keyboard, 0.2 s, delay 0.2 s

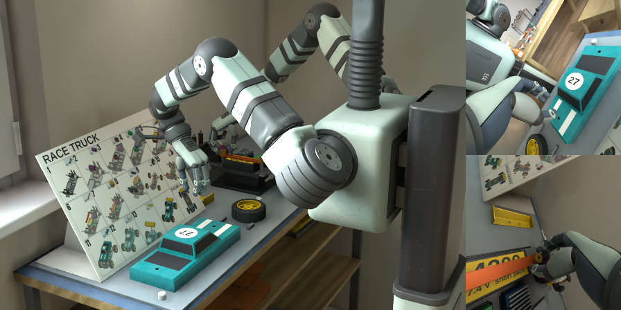R -34 661 1841, 0 100 0, -100 0 -9, 23, tips 12 21 105, 20 57 105, 5 57 105, -8 34 55. L -102 622 1471, 1 100 1, -72 -1 69, 24, tips 13 -21 104, 20 -57 106, 5 -57 106, -9 -34 55. Base. Camera 772, 0 35 94, 100 1 0

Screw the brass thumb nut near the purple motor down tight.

L> x1
